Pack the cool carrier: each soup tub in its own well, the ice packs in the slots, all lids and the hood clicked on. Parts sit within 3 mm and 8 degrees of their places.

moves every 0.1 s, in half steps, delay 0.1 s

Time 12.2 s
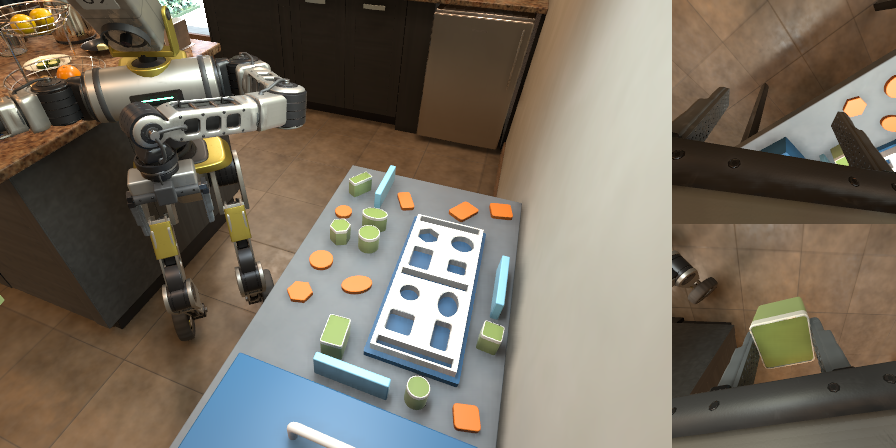C542 R336652362499600500492500400051e289606415 L425636397500600500593500536110e475597447

L502500501 B533502573
R501498498 B534502577
B535503580
R502498501 B537503582
B538503584
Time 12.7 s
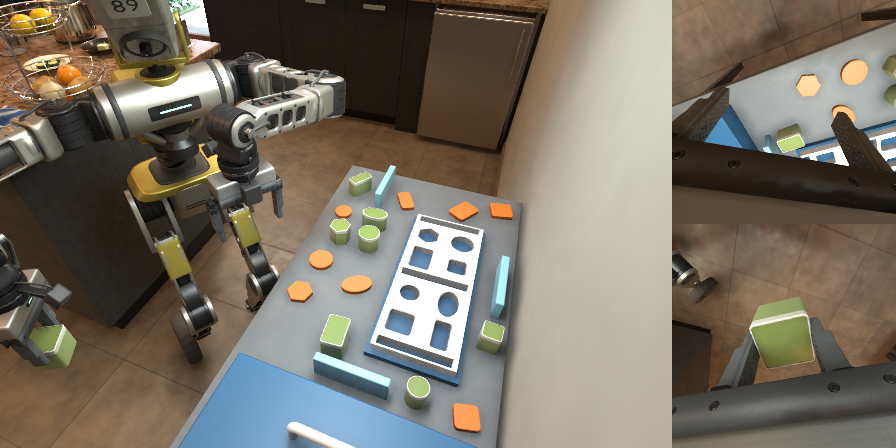C542 R385651339499600500519500402051e325606377 L462636397500600500580500560110e495597459

B538503585
B537503585
B537503585
B537503584
B536503582
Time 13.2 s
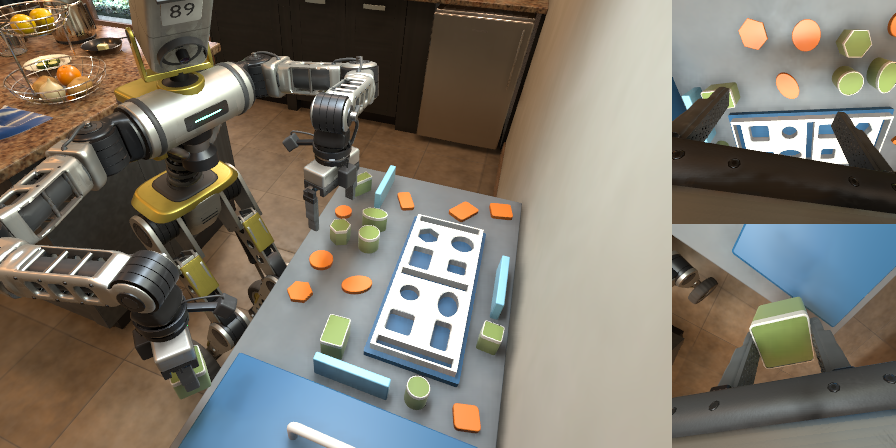C542 R447652330499600500549500413051e378606348 L501636409500600500557500582110e514597479

B535502579
B534502576
B532502572
B530502568
B528502563
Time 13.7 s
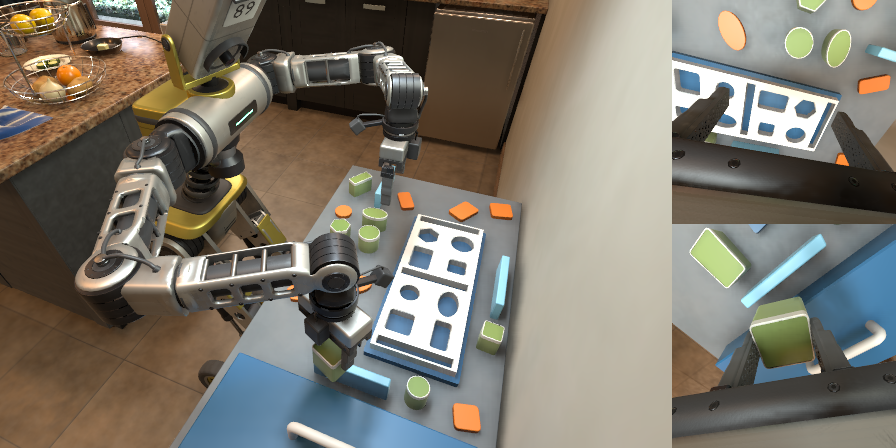C542 R504652339500600499572500430051e432606337 L533636431500600500532500595110e525597501

B526501558
R498498499 B523501552
L498500499 B520501545
B517501538
B514500531
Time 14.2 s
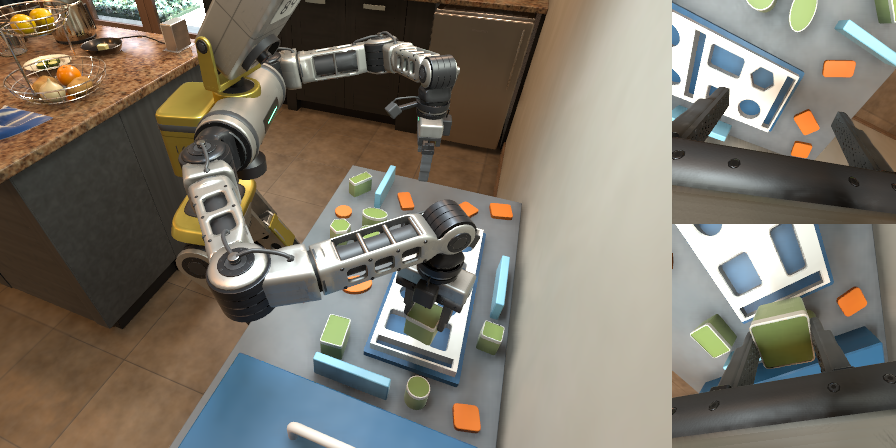C542 R541652356500600499585500447051e472606339 L550636452500600500511500599110e528597519

R498500499 B511500524
B507500516
R497498498 L499500497 B504500509
hold
hold
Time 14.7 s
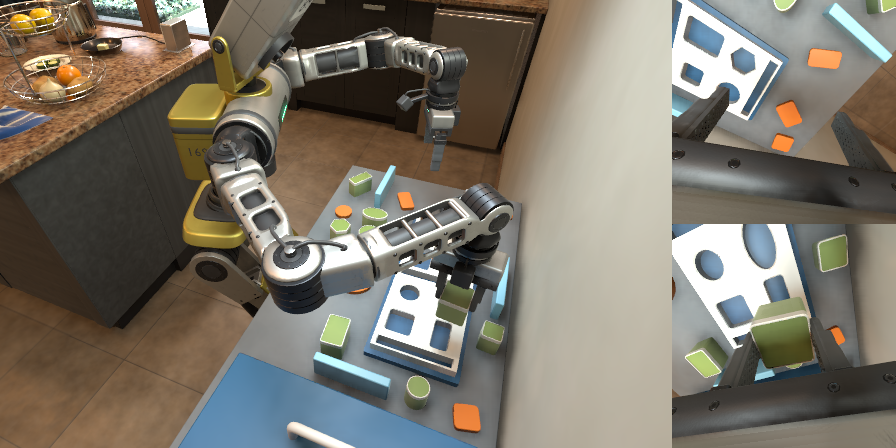C542 R554652364500600499589500454051e487606341 L556636460500600500503500600110e529597525

R500500500
hold
hold
R488492504500498500500 L506500520
R473490514500496500500 L513500543
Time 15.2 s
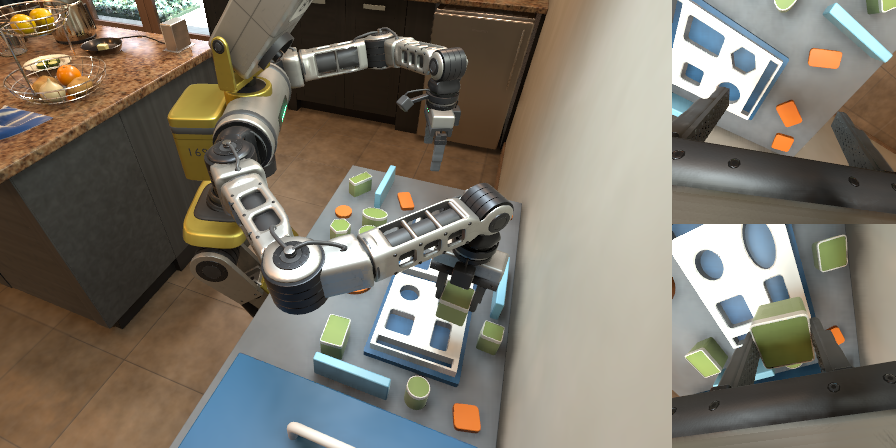C542 R554651364500600499589500454051e486606341 L556636460500600500503500600110e529597525

R449516525500492500500 L523500573
R431550532502490501500 L531500594
R425568534502490501500 L534500608
R432566531502490501500 L535500611
R450552523 L536500614e473498570
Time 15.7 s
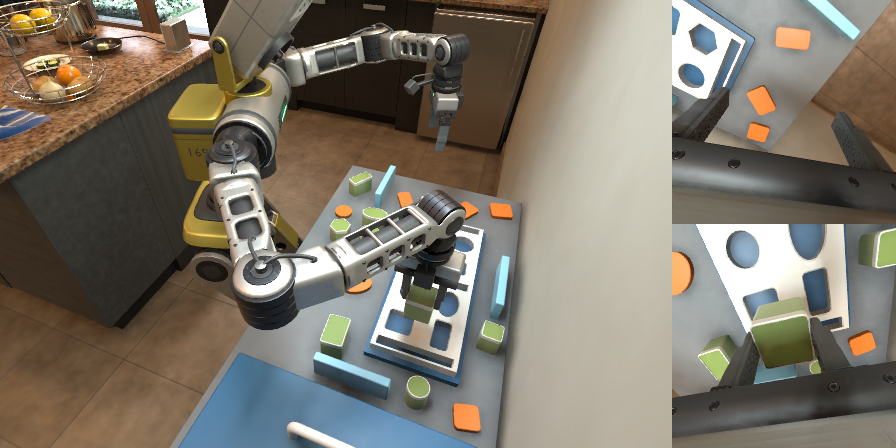C542 R538661371500600499592500461051e476609337 L563636483500600500503500600110e526599540

R470536514502496501500 L538500613
R487518506 L538498613
L537500612
R500500500 L534500605
L530500596
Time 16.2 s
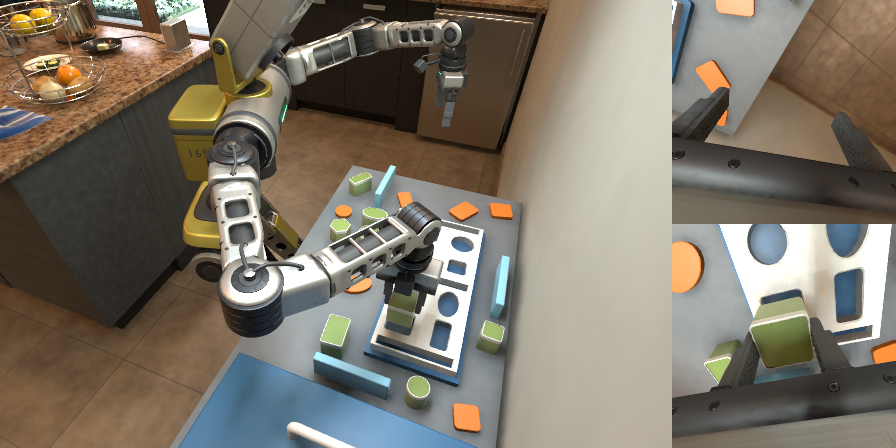C542 R533668374500600500593500463051e472611335 L573636513500600500503500600110e519600556

L523500573
L515500547
L507500523
hold
hold
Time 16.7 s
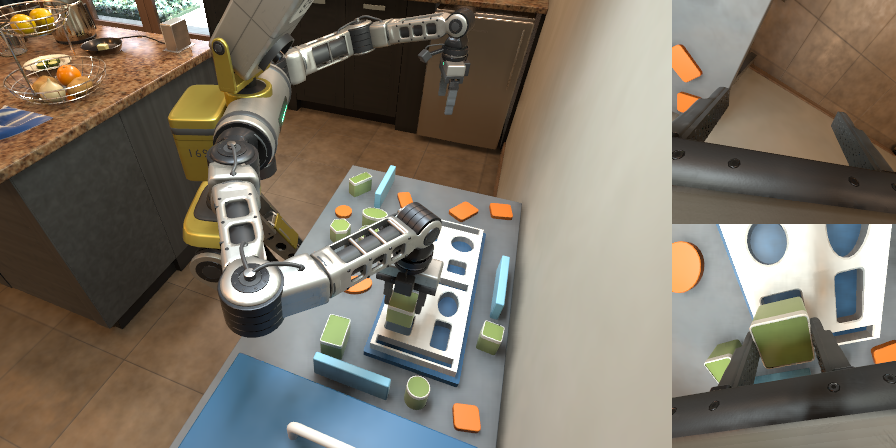C542 R533668374500600500593500463051e472611335 L577636528500600500503500600110e516600561

hold
R502518501
R502534501
R500538500
R500528500498500499500
R499524502 L500500500
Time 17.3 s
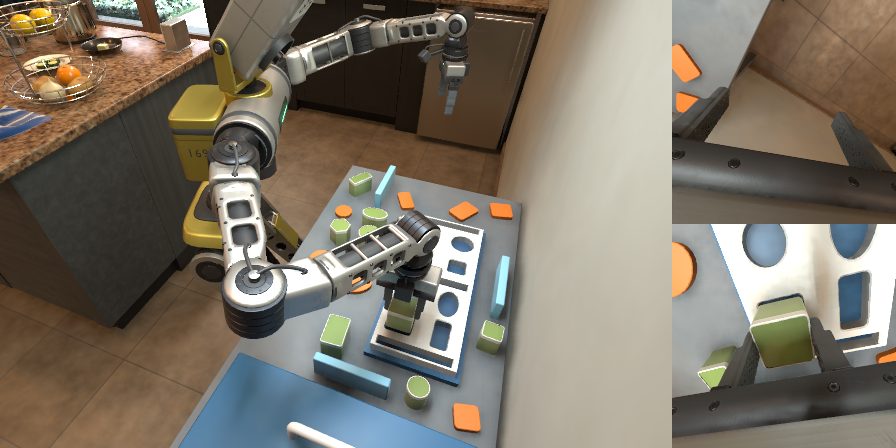C542 R533673374500600500593500463051e472612335 L577636527500600500503500600110e516600561

R500522500
R500520500
R500514500e502498501
R500506500e500496500
R500504500e503494499
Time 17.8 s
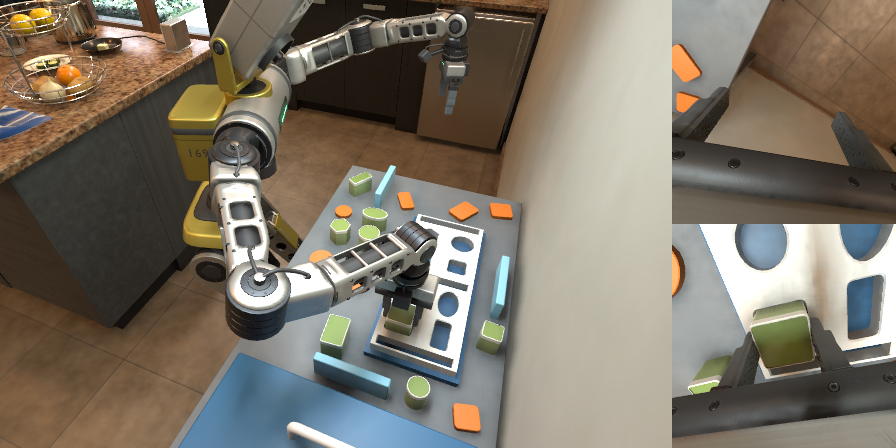C542 R533679374500600500593500463051e473613336 L577636527500600500503500600110e516600561

Re500500500
hold
hold
R500502500500500500510
R500500500500500500508
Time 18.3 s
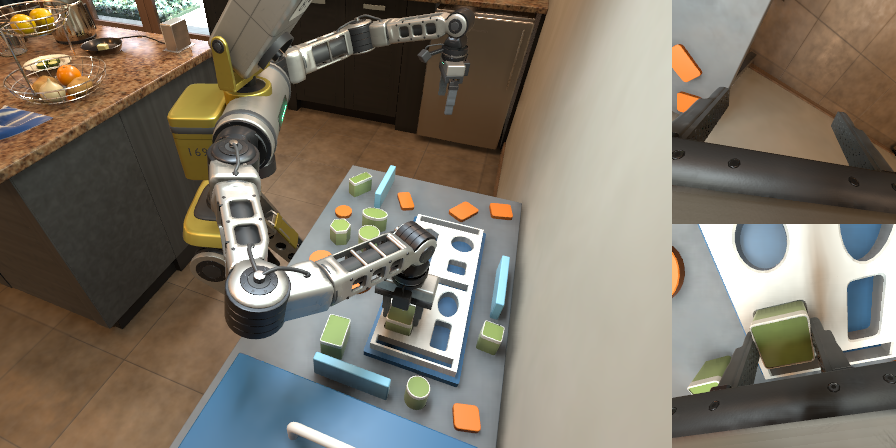C542 R533679374501600500593499463051e473613336 L577636527500600500503500600110e516600561

R500496500
R500488500
R500472500
R496452500
R475432494499498502500
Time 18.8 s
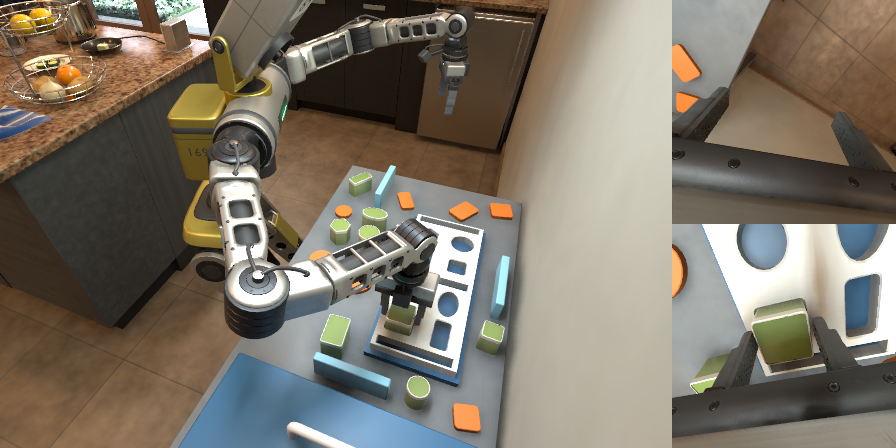C542 R533676374501600500593499463059e472612335 L577636527500600500503500600110e516600561

R449426487499496502500
R414452480502494501500
R388486476502494501503
R382514474500494500500
R393530479500494500500e380494508
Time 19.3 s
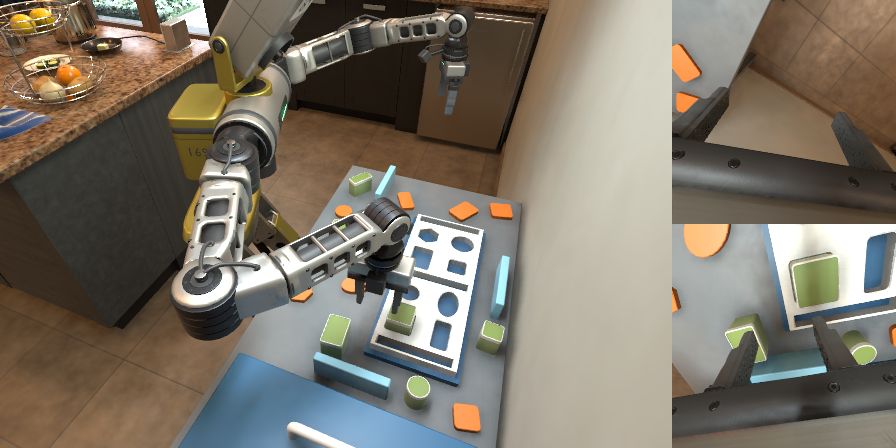C542 R516663370501600500594499467059e454609333 L577636527500600500503500600110e516600561

R427538485501496503500e418498511
R463534491
R486522496
hold
hold
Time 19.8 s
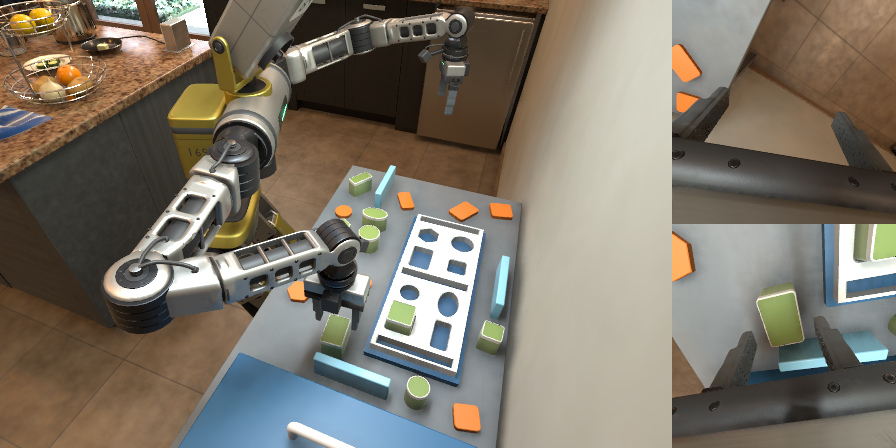C542 R500671366500600500595500470062e435607334 L577636527500600500503500600110e516600561

hold
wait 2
R498526499500498500500
R497552501
R497560501
R500552500
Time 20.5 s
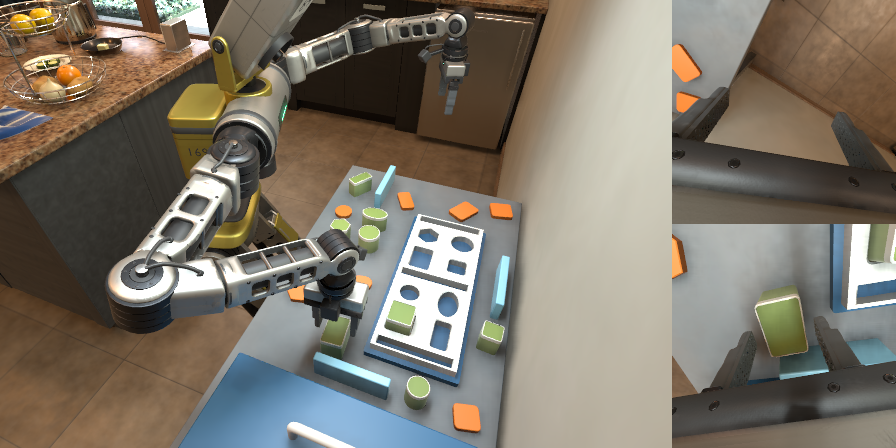C542 R499678366500600500596500471062e436607334 L577636527500600500503500600110e516600561

R500530500
R500510500500500500460
R500500500501500498460
R500500500500500500460
R500500500500500500490
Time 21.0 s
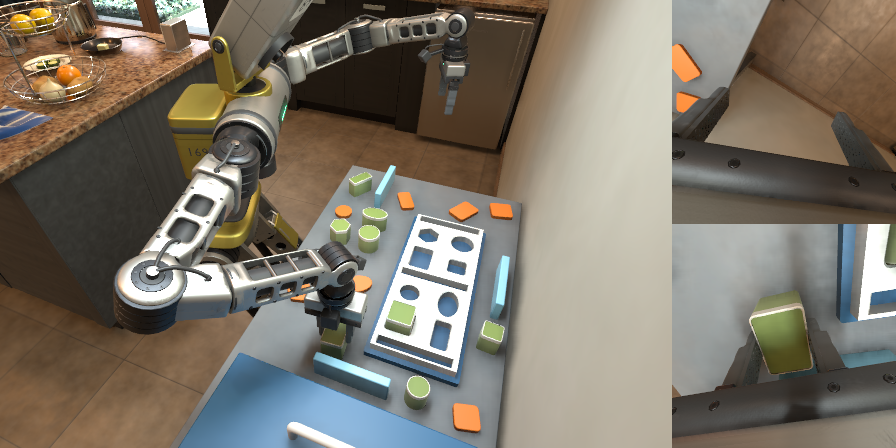C542 R499683366500600500596500470045e438607334 L577636527500600500503500600110e516600561

R500500500500500500490
R500500500500500500490
R502496501
R505482510
R516464527
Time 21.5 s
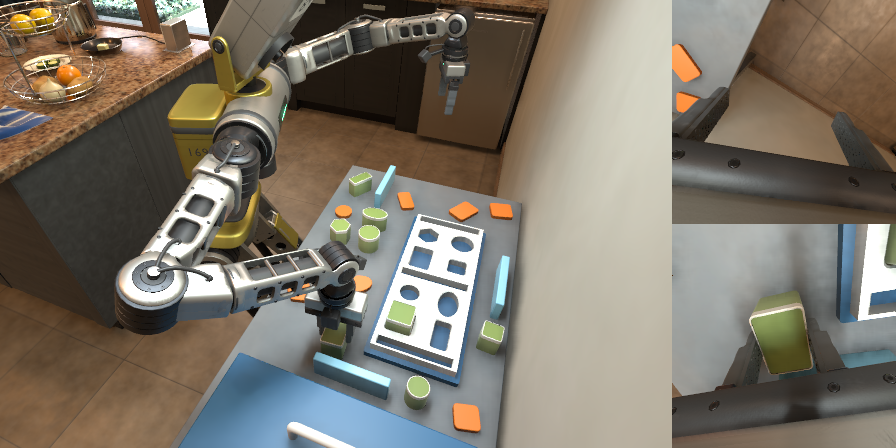C542 R499683366499600500596500470045e439607334 L577636527500600500503500600110e516600561

R537458558498502499500
R558460585500504500500
R573466599
R579472601500502500500
R585476598501504498500e649504533
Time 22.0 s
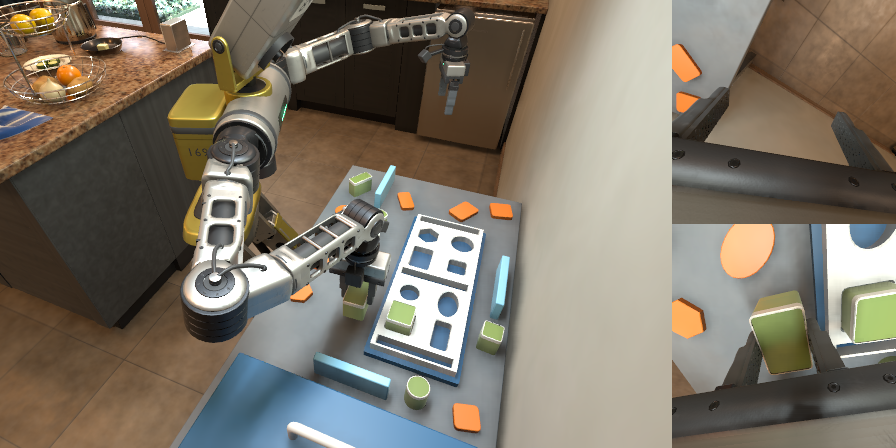C542 R513673386499600500595500469045e460610333 L577636527500600500503500600110e516600561

R590478593501504498500
R595482589
R597484586500502500500
R598486577501504498500
R594488568501504498500
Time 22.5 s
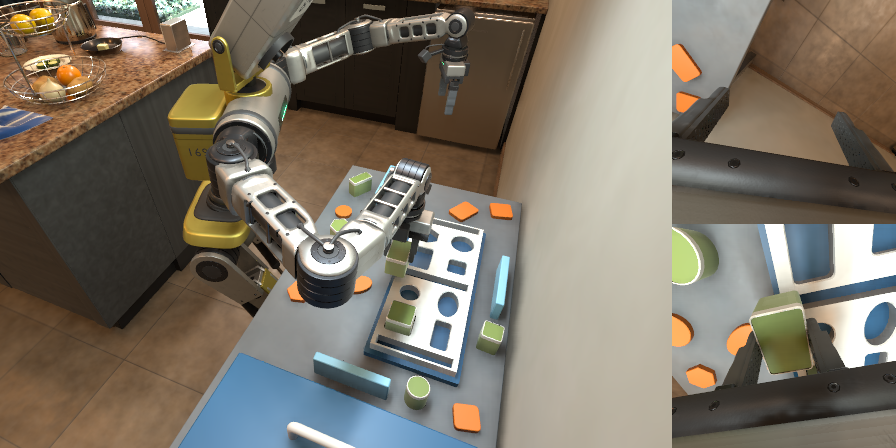C542 R537668410499600499594501465045e496611347 L577636527500600500503500600110e516600561

R574498548 L500500500
R548504529
R523506512
hold
hold
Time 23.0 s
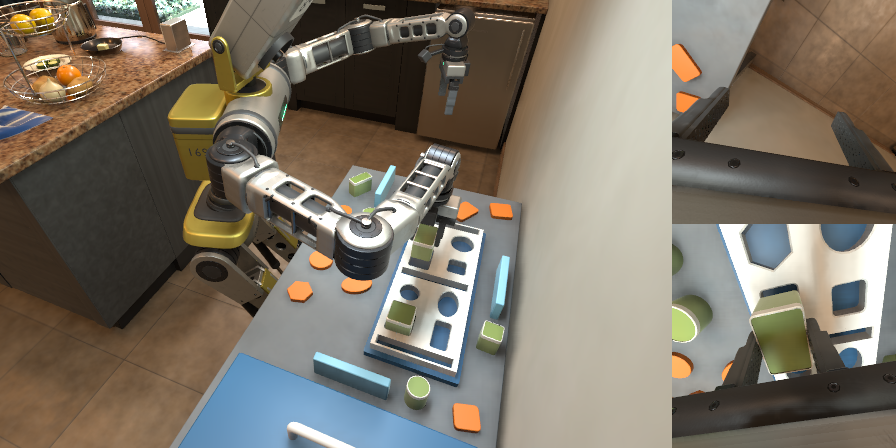C542 R551668420500600500593500464045e510612360 L577636527500600500503500600110e516600561

hold
hold
R500518500
R499534502500502500500e502508504
R499536502
R499528502
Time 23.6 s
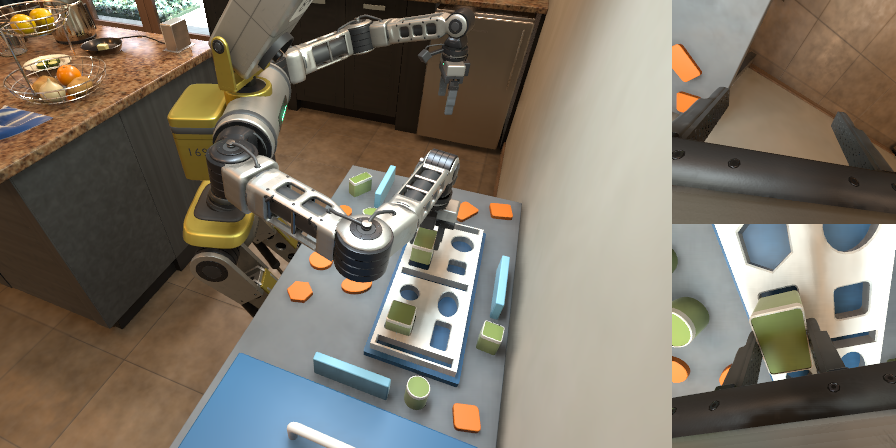C542 R551672420500600500593500464045e510613361 L577636527500600500503500600110e516600561

R498524499
R500522500
R500518500
R500514500
R500508500
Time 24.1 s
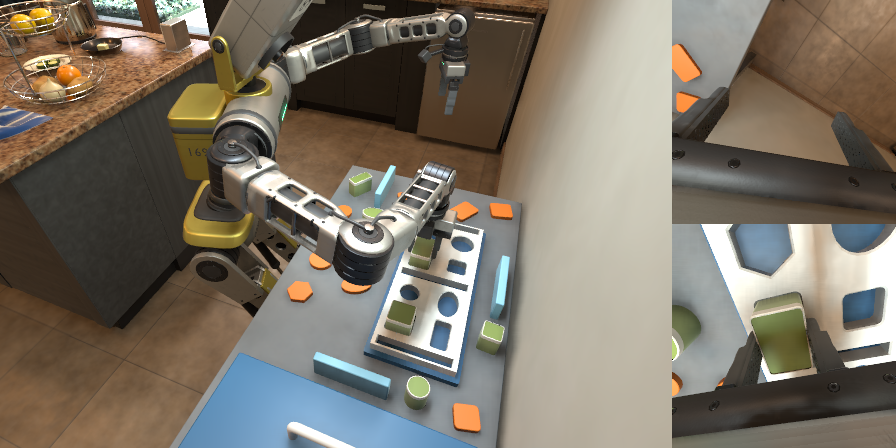C542 R551679420500600500593500463045e510616361 L577636527500600500503500600110e516600561

hold
R500502500
hold
R500502500498500499510
R500502500500500500508
R500500500500500500500
R500496500
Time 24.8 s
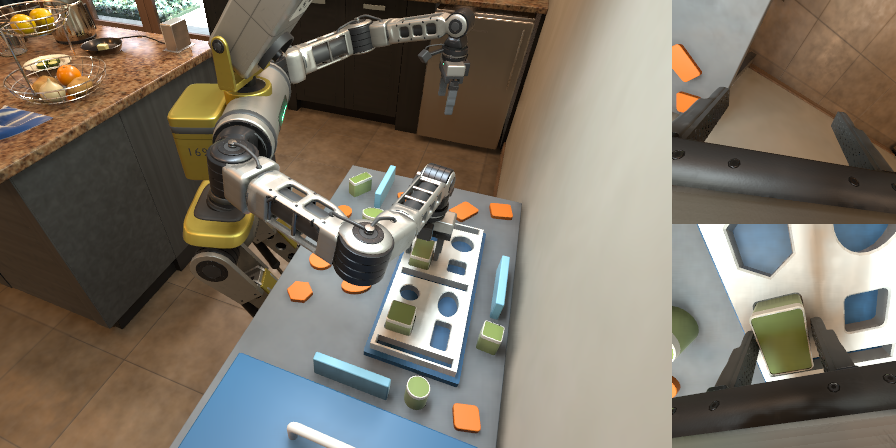C542 R551680420500600500593500464053e510616361 L577636527500600500503500600110e516600561

R500490500
R500472500
R498452503500504500500
R485444521500524500500
R470448540500548500500
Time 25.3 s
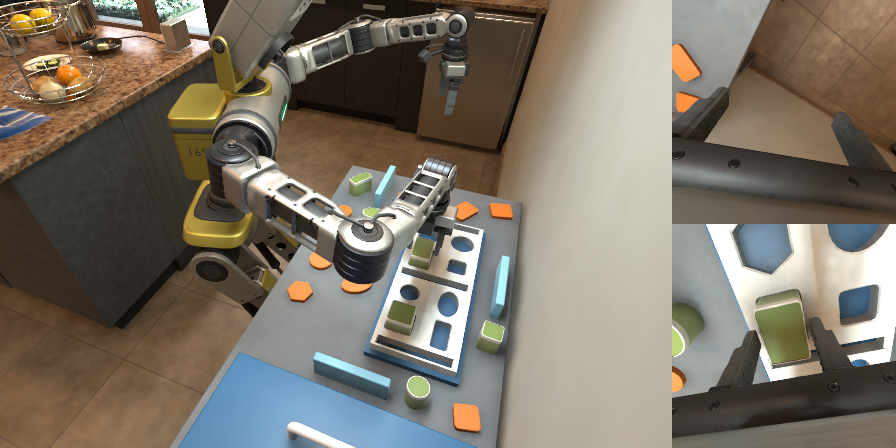C542 R551674420500600500593500462053e510614361 L577636527500600500503500600110e516600561

R460468557500568500500
R455490566500578500505
R452500569500582500500e527498540
R451502568500582500500
R452504567500582500500
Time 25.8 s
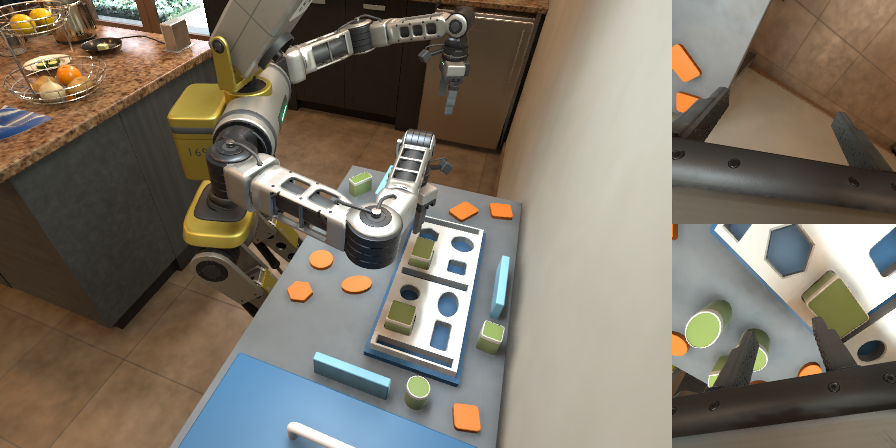C542 R540667435500600500555500417058e515611367 L577636527500600500503500600110e516600561

R452508567500582500500
R455508566500580500500
R458510561502574501500
R467516546502556501500
R479520530500536500500
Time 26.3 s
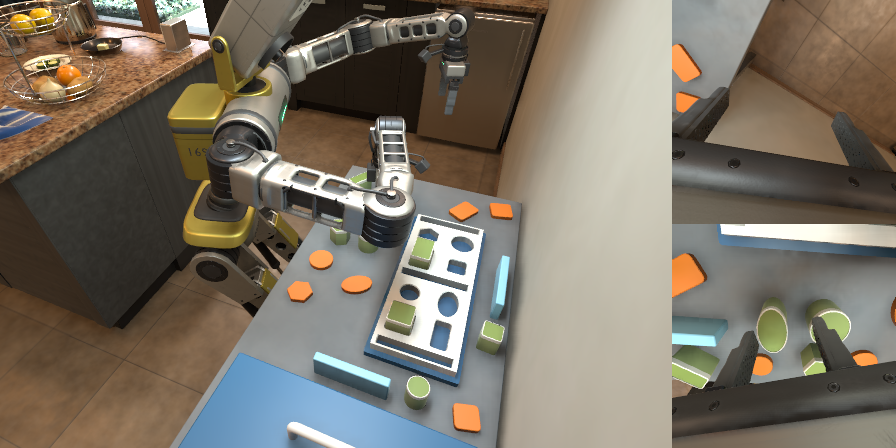C542 R527669452500600500486500401058e521614380 L577636527500600500503500600110e516600561

R489514514500518500500
hold
hold
hold
R503524499500498500500
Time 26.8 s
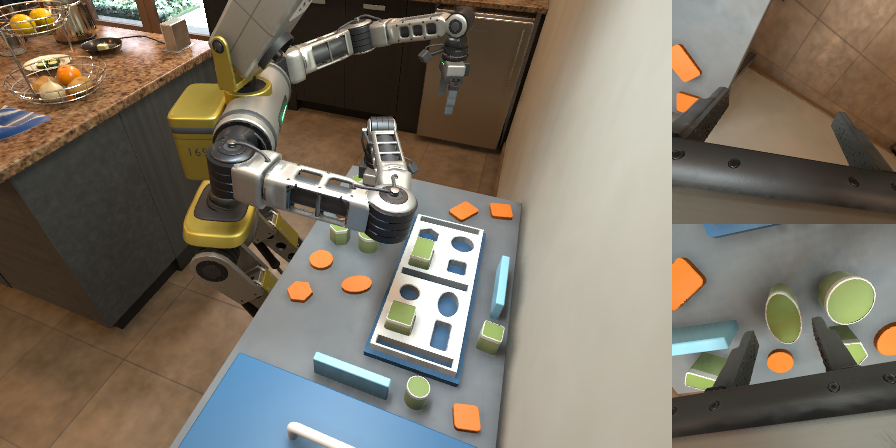C542 R524671456500600500469500405058e522616384 L577636527500600500503500600110e516600561

R504550498
R501558498500498500500
R500552500
R500532500
R500510500500500500460
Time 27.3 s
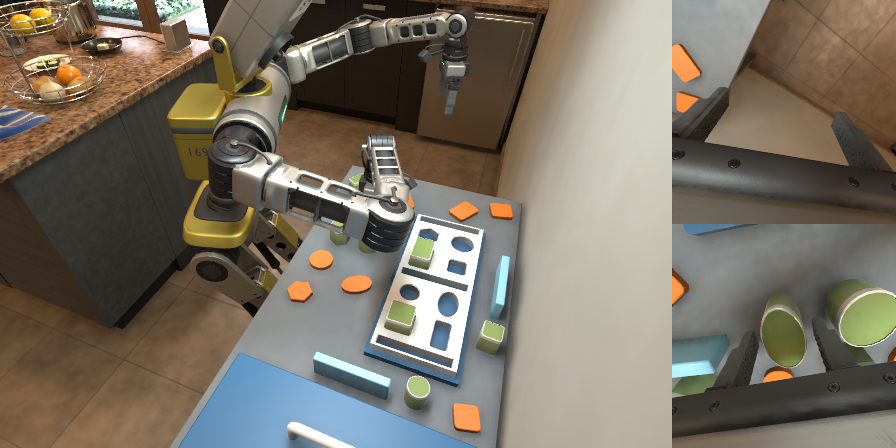C542 R525683456500600500471500404058e521621384 L577636527500600500503500600110e516600561

R500500500500500500460
R500500500500500500460
R500500500500500500490
R500500500500500500490
R500500500500500500490
R500496500
R502476497500498500500e502482497
R505450491500494500500e502468489
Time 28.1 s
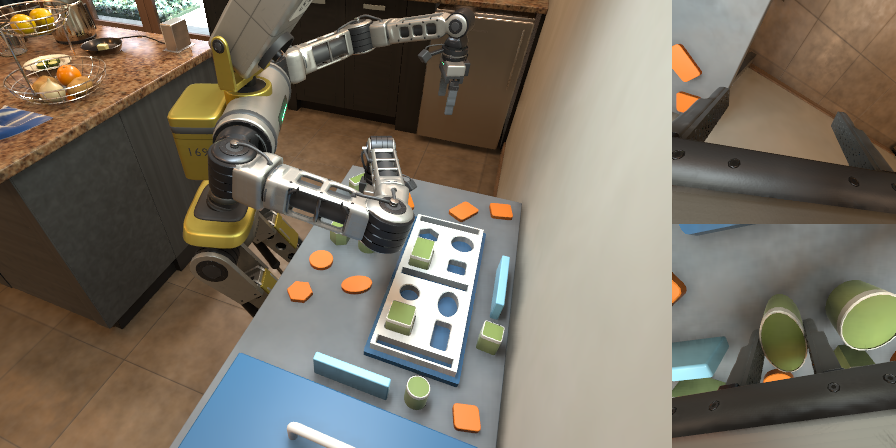C542 R525683455500600500471500404041e521622384 L577636527500600500503500600110e516600561

R515422472500482500500e496450469
R526408446500468500500
R539422418500452500500
R549448398500440500500
R555472388499432502500
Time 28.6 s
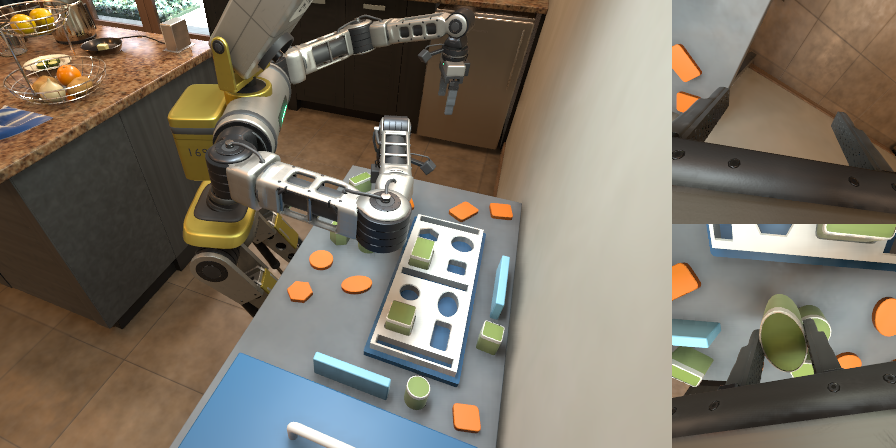C542 R532664442500600500499500400041e518611373 L577636527500600500503500600110e516600561

R557484385499428502500
R558492383500428500500
R558498383501428498500
R558504383498428499500
R557508385498428499500
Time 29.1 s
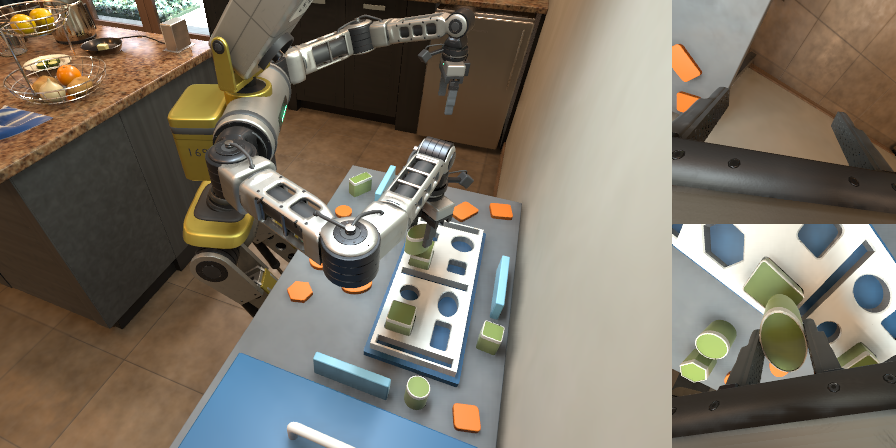C542 R547661411500600500560501420041e505609355 L577636527500600500503500600110e516600561

R554518390500432500500
R549528401500438500500
R535532428498454499500
R522528457498470499500
R510516480
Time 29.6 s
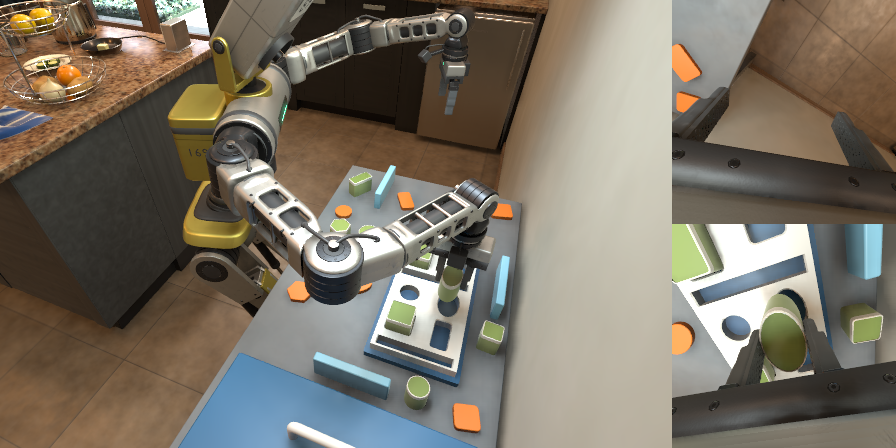C542 R560667386500600500592500460041e498611349 L577636527500600500503500600110e516600561

hold
hold
hold
hold
R501516503500498500500
R501534503
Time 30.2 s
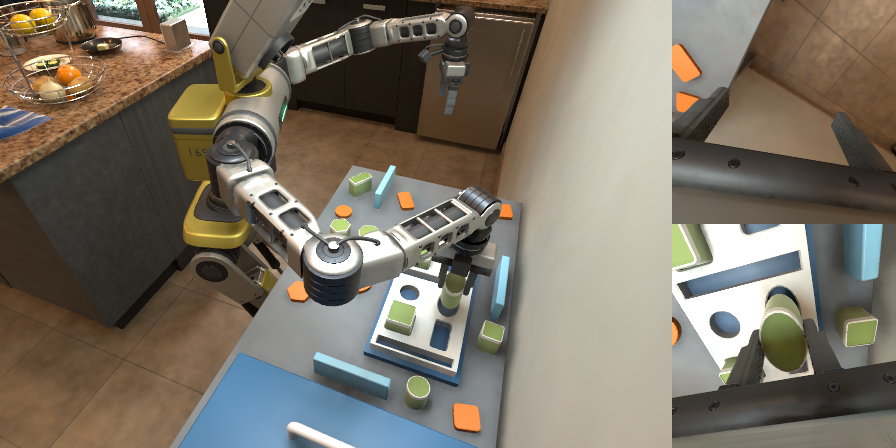C542 R560668385500600499593500463041e498612349 L577636527500600500503500600110e516600561

R501538503e503504502
R499530502e500504500 Le500496500
R500522500501500498500
R500522500
R500522500
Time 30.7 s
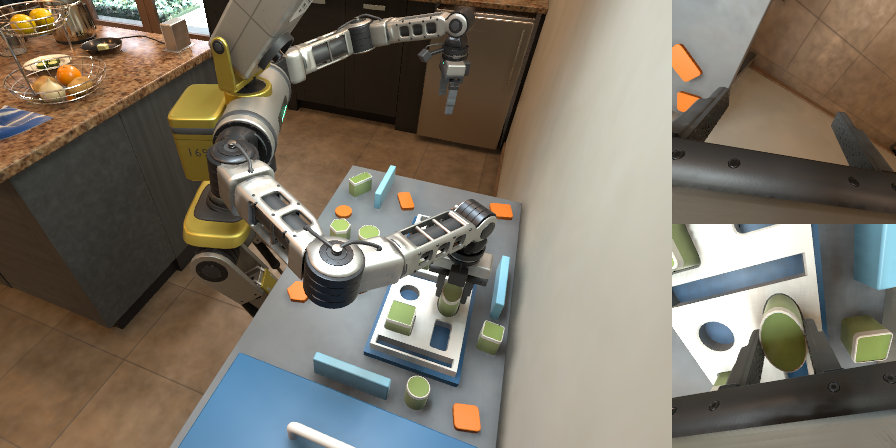C542 R560677385500600500593500464041e499614349 L577636527500600500503500600110e516600561

R500516500
hold
hold
hold
R500500500500500500510
R500498500500500500508
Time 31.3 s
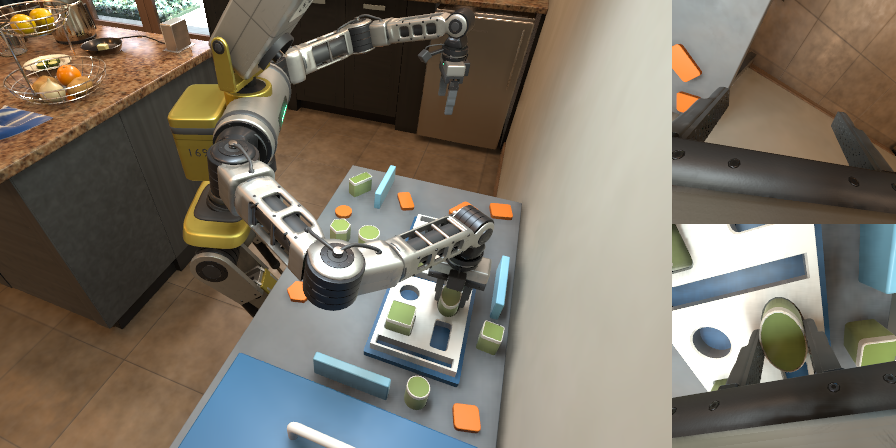C542 R560680385500600500593500464041e498615349 L577636527500600500503500600110e516600561

R500496500
R500492500
R500474500
R501456498500494500500
R509454489500472500500
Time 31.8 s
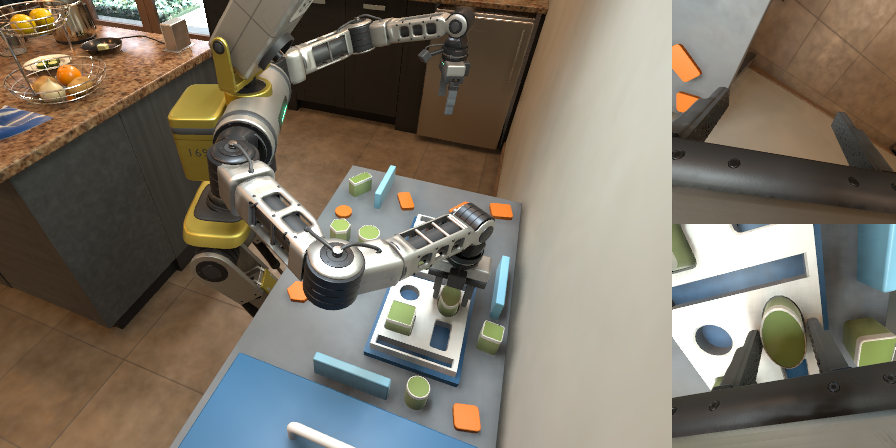C542 R561677385500600500593500464049e498615349 L577636527500600500503500600110e516600561

R518464478500448500500
R523480470499432502500
R525490466500424500507
R525498466500420500500
R525500466500420500500
